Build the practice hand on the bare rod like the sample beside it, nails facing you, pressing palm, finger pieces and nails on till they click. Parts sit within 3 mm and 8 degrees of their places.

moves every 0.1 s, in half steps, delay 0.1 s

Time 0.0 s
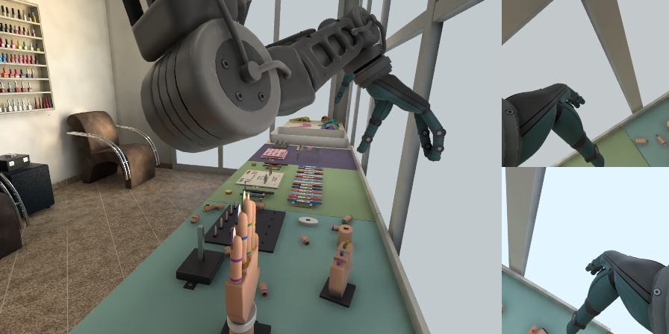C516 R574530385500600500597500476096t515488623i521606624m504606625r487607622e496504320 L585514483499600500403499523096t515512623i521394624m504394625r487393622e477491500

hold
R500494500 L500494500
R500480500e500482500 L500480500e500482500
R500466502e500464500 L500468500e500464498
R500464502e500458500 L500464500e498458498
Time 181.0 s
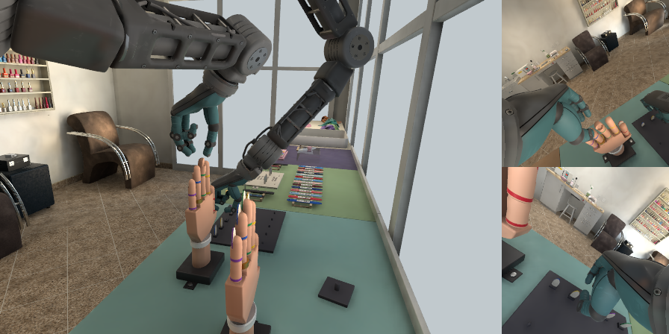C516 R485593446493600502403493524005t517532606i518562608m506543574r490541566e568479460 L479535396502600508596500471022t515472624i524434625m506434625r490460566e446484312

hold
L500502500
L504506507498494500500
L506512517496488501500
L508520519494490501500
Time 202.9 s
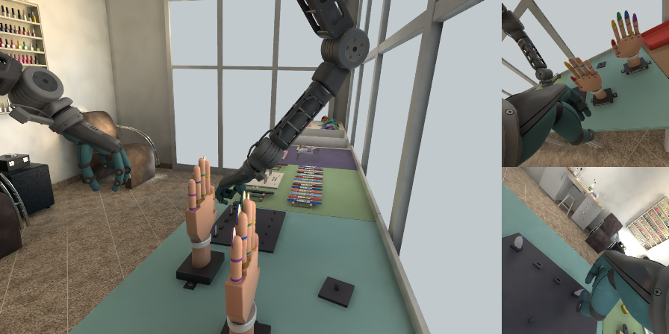C516 R489599469497598518402494521006t518532606i518562608m506543574r490540566e566478465 L428557398502600501402502478024t515473624i524433625m506433625r490460566e354460339

R498508502t500503500
Rt500503500i501495500
hold
Rt500502500i501495500
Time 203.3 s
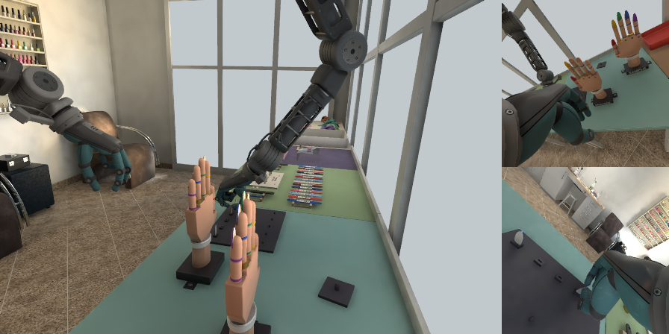C516 R489600470497598518402494520000t518535606i519556608m506543574r490540566e565480464 L428557398502600501402502478024t515473624i524433625m506433625r490460566e354460339

Rt500498500i500498500
Rt500501499i500498499
Rt500503500i500498500
hold
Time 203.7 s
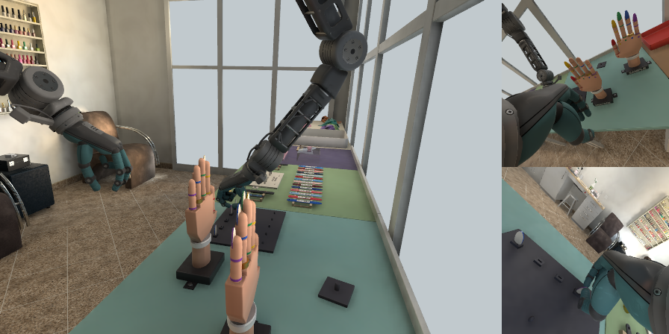C516 R489600470497598518402494520000t518536606i519553607m506543574r490540566e565480464 L428557398502600501402502478024t515473624i524433625m506433625r490460566e354460339

R500496498t500504500
R494476491t500501499i500498499
R486450482t501503497i501496497m500500498r500501498
R472426463t501505496i501493495m500500497r500500497
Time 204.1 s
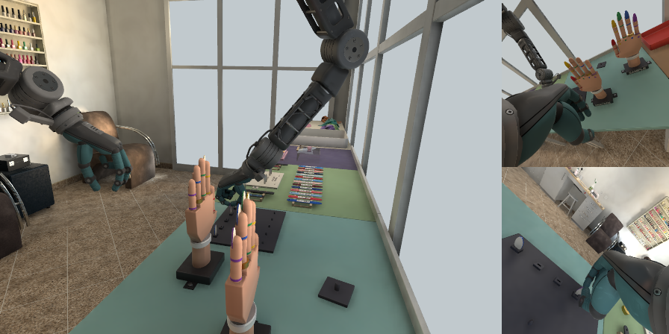C516 R488596468497598518402494520000t517538606i519552608m506543574r490540565e566479465 L428557398502600501402502478024t515473624i524433625m506433625r490460566e354460339

R459412441i501494496m500500497e515476523
R454406426t500506497i501494497m500500497r500500497e510482516
R453404422t501506497m500500497r500500497e507492503
R455404413m500500497
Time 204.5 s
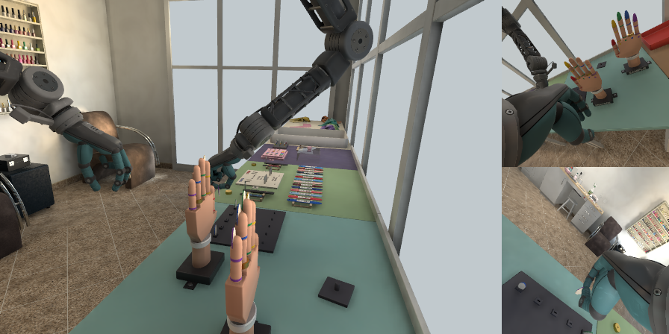C516 R480577455497598518402494520000t518538606i519551607m507544570r490540562e570473469 L428557398502600501402502478024t515473624i524433625m506433625r490460566e354460339

R458408409m500500497r500500497
R460410406500502500500
R463414401500506500500m500500497r500501497
R468420396500510500500e491534426
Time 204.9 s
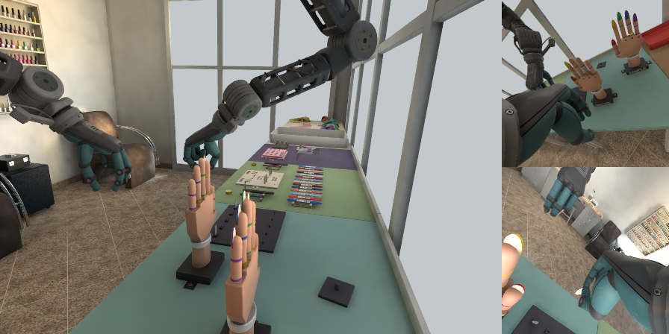C516 R471557435498598518403494522000t518538606i519551607m507544567r490540558e570475463 L428557398502600501402502478024t515473624i524433625m506433625r490460566e354460339

R473426391502514500500e486534411
R482436383502516500500m500501498r500501499e484530393
R493450379500516500500
R511482385500510500500
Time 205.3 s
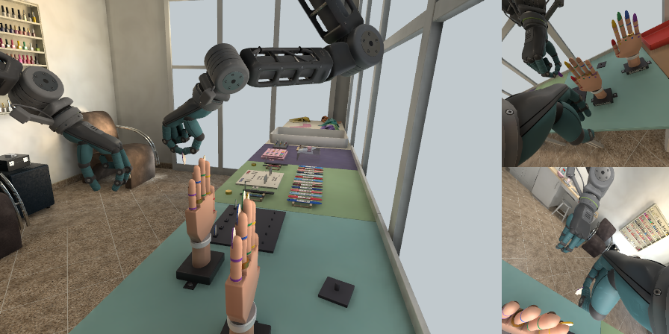C516 R466542410500598518405494532000t518538606i519551607m507544564r490542557e568482444 L428557398502600501402502478024t515473624i524433625m506433625r490460566e354460339

R527512403500504500500r499501499
R532532436
R526538468
R514526491
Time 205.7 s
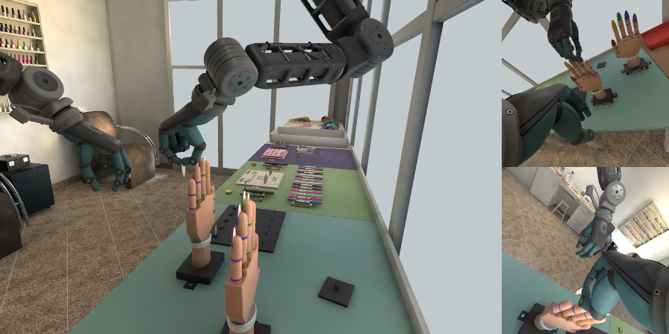C516 R471545392501598519407494535000t518538606i519551607m507545563r489543556e567483429 L428557398502600501402502478024t515473624i524433625m506433625r490460566e354460339

hold
R500500500500500500500
R500500500
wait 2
R504502499501500506500
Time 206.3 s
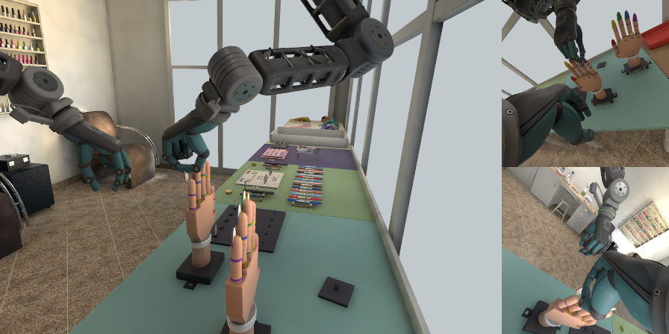C516 R473547392501598519407494535000t518538606i519551607m507545563r489543555e567482429 L428557398502600501402502478024t515473624i524433625m506433625r490460566e354460339

R510504498502498510500
R512504498502498510500
R509504496500498510500
R505506497
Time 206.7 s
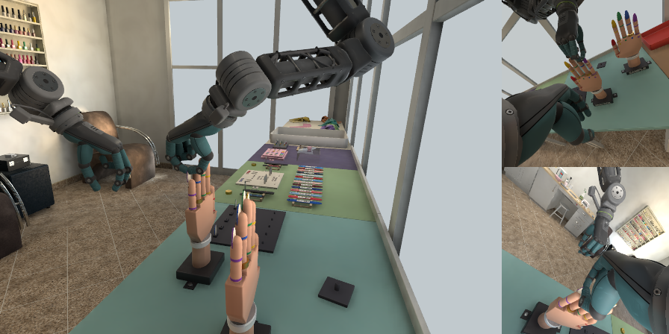C516 R474547391495598520407489534000t518538606i519551607m507545563r489543555e568482431 L428557398502600501402502478024t515473624i524433625m506433625r490460566e354460339

R502508502
R498508500
R498508500
hold
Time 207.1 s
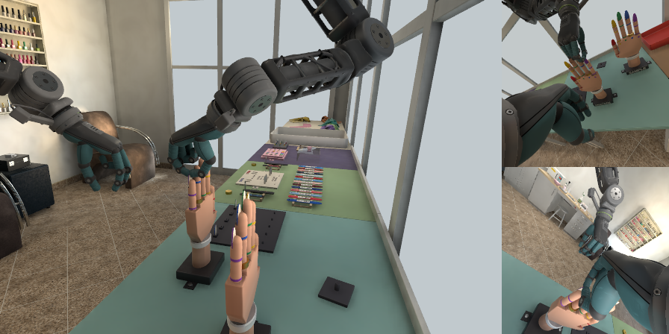C516 R475549391492598519407486534000t518538606i519551607m507545563r489543555e568482432 L428557398502600501402502478024t515473624i524433625m506433625r490460566e354460339

hold
hold
R500504500
R500508502
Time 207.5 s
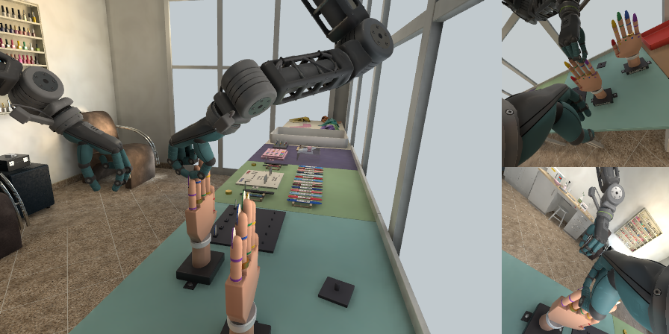C516 R474549391492598519407486534000t518538606i519551607m507545563r489543555e568482432 L428557398502600501402502478024t515473624i524433625m506433625r490460566e354460339

R503512504502500500500
R503514504
hold
hold
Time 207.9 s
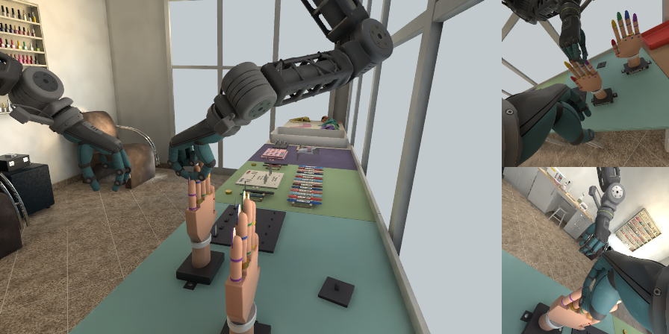C516 R475551392492598520407486534000t518539605i519552607m507545563r489543555e568482432 L428557398502600501402502478024t515473624i524433625m506433625r490460566e354460339

R500502500
R500498498t501505499i502493496
R500496498
hold
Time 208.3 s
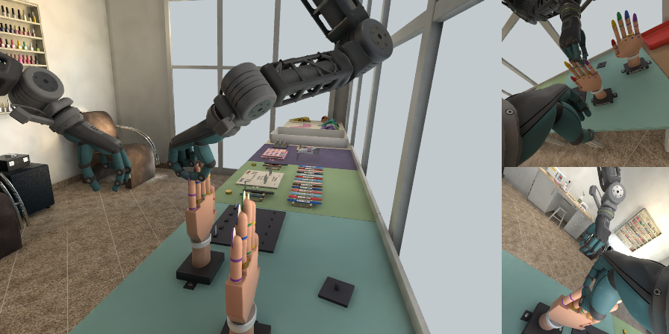C516 R474550391493598520407486534000t518539605i520551608m507545563r489543555e568482432 L428557398502600501402502478024t515473624i524433625m506433625r490460566e354460339

hold
hold
Rt501507497
Rt501504499i496497497
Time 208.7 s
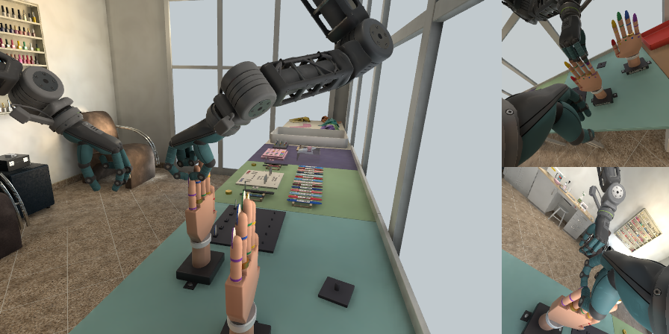C516 R474550391493598520407486534000t518538606i524550607m507545563r489543555e568482432 L428557398502600501402502478024t515473624i524433625m506433625r490460566e354460339

R500492500t501503499i496497498m500500501r501500501
R500486500r501500502
R500488500501504496500m500500502r500499502
R500494500500506490500t501504497m500500501
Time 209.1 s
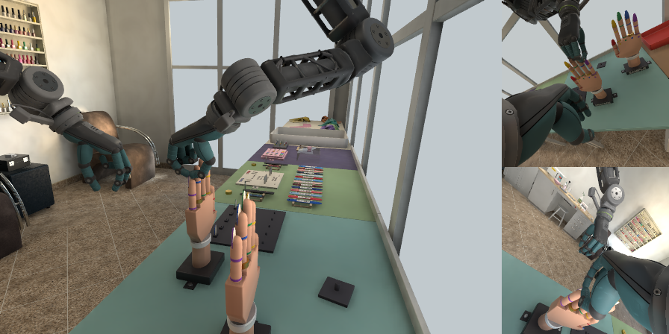C516 R475549391493598520407486534000t518538607i520551608m507545564r490543557e568482432 L428557398502600501402502478024t515473624i524433625m506433625r490460566e354460339

R500498498501506487500t501505497i500496497
R502500500502506489500m500500499r500501499e491504486
R502502500501504494500t501506498i501495497m500500498
R500506500
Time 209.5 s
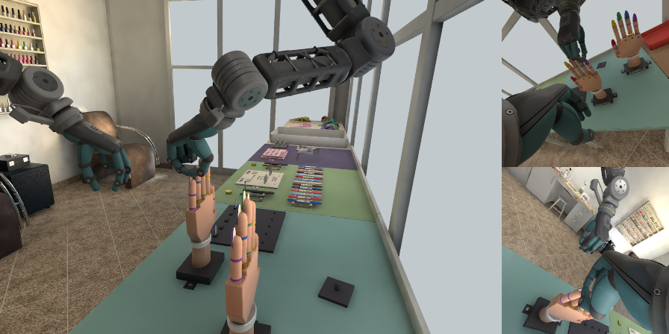C516 R475548391502598521408493538000t518538606i519551608m507545564r490543557e567482428 L428557398502600501402502478024t515473624i524433625m506433625r490460566e354460339

R500508500r500500499
R502510500t501506497i500493496
Rt501507497i499493495
hold
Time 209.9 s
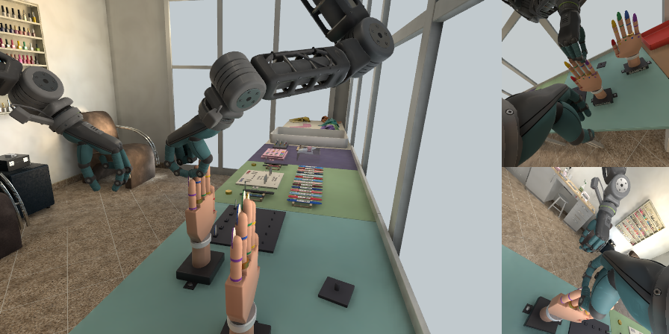C516 R475549391502598521408493538000t518539606i523551608m507545563r490543556e566482428 L428557398502600501402502478024t515473624i524433625m506433625r490460566e354460339

Ri497492495
hold
R502508502
hold
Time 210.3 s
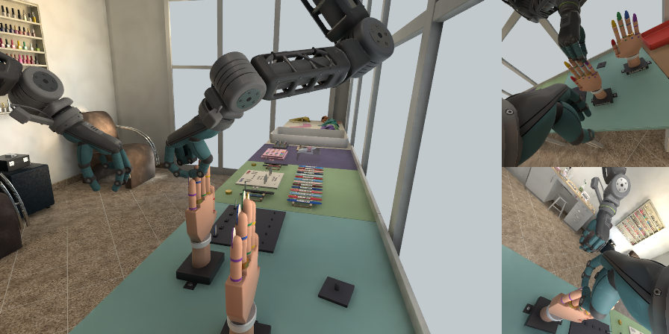C516 R475549391502598521408494538000t517539606i523551608m507545563r490543556e566482428 L428557398502600501402502478024t515473624i524433625m506433625r490460566e354460339

R503508504
R503512505t504506497
R503516505
hold
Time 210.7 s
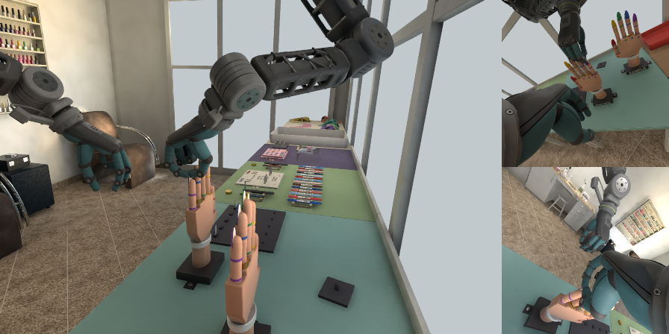C516 R475549391502598521408494538000t518539606i522551608m507545563r490543556e566482428 L428557398502600501402502478024t515473624i524433625m506433625r490460566e354460339

R505508503
R504500499
R502496498
R500496498
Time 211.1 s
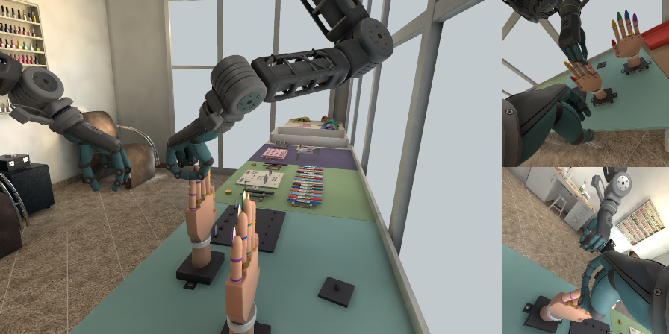C516 R475550392502598521408494538000t519539606i522551608m507545563r490543556e566483428 L428557398502600501402502478024t515473624i524433625m506433625r490460566e354460339

hold
hold
hold
Rt501506497i499493495
Rt500504499i498496497
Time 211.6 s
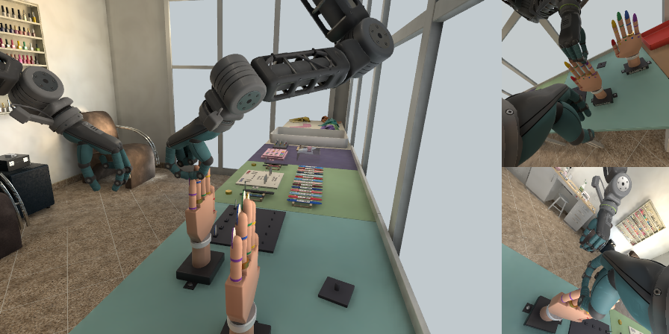C516 R475550391502598521408494538000t519538606i522550608m507545563r490543556e566482428 L428557398502600501402502478024t515473624i524433625m506433625r490460566e354460339

Ri499497497m500500501r500500501
Rm500500502
Rt500503499i500498499m500500501
R500498500t500500499i500499500m500500499
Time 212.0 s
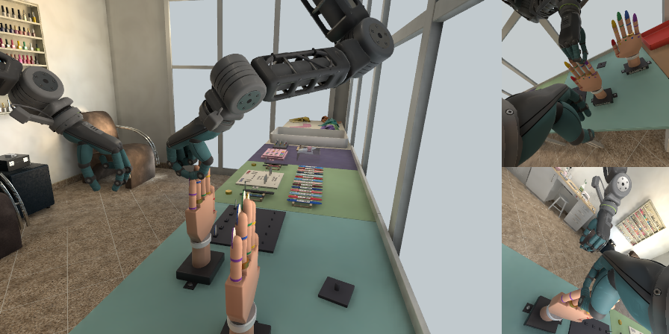C516 R475550391502598521408494538000t519538607i519552608m507545564r490543556e566482428 L428557398502600501402502478024t515473624i524433625m506433625r490460566e354460339

R500496500t500498500i499501500r500500499
Rt501496500i500503500
R504490501t500493500i499509500m500500501r500499500
R511468506t500492501i499510499m500500502r500498505
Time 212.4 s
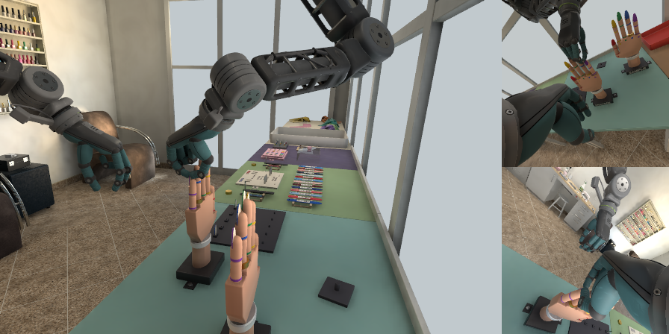C516 R475549391502598521408494538000t519536607i519553609m507545563r490543556e567482428 L428557398502600501402502478024t515473624i524433625m506433625r490460566e354460339

R526448515t499497500m500500506r500497506
R549442539m500500506r500498506
R566454562500500500500t499502499m499500506r500500505
R563492585495496503500m499500505r500500504
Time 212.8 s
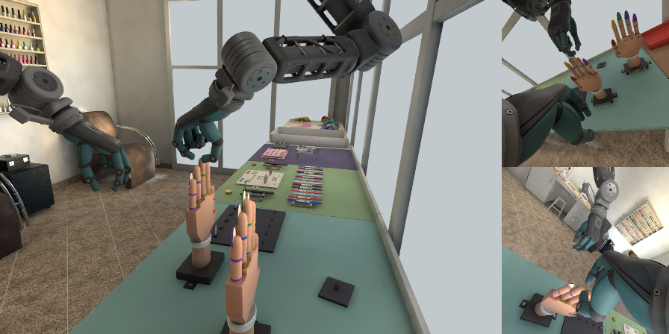C516 R481540395502598521408494538007t518531607i518563608m507544568r490540562e573477433 L428557398502600501402502478024t515473624i524433625m506433625r490460566e354460339

R544536593491492504500i500499500m500499504
R523572591489490504500i500499500m500500502
R506592578487488505500m500500502e487490586
R494604569487488505500e479504564
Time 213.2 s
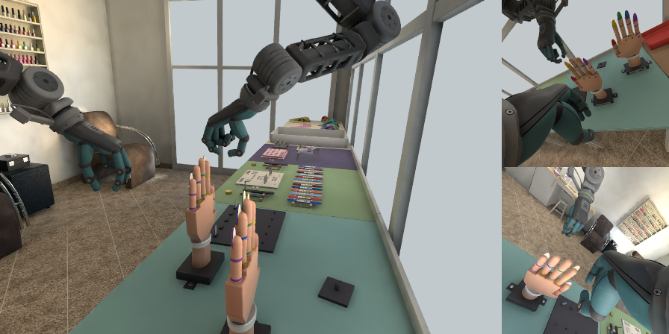C516 R491545414499599515406494534006t518532606i518562608m506544573r490540566e580467455 L428557398502600501403502478024t515473624i524433625m506433625r490460566e354460339

R486608562487490505500e473516538
R480610553489492504500e469528519
R477612546491494504500e464540505
R474608540495496503500
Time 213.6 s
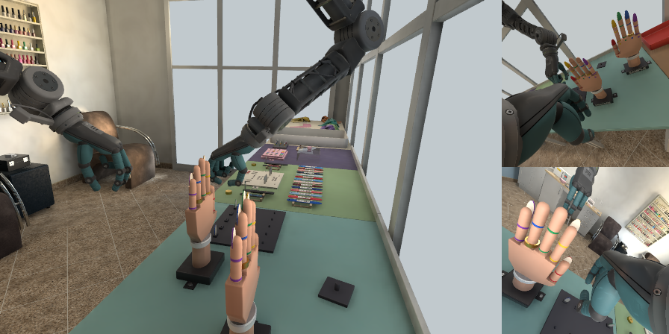C516 R488569427494600505404493527006t518532606i518562608m506544574r490540566e574471465 L428557398502600501402502478024t515473624i524433625m506433625r490460566e354460339

R474598532496498501500
R480580521498498500500
R488556511
R495526505
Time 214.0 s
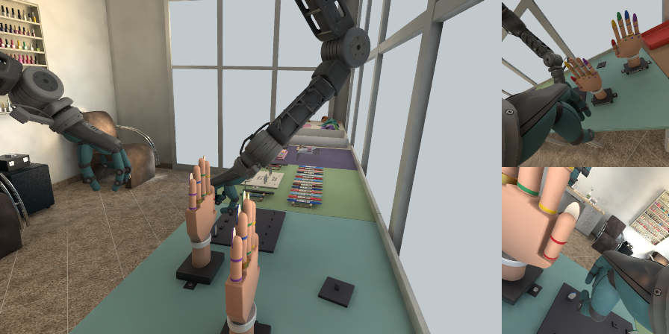C516 R483590434493600502403492525006t518532606i518562608m506544574r490540566e566481462 L428557398502600501402502478024t515473624i524433625m506433625r490460566e354460339

hold
hold
R502500498
hold
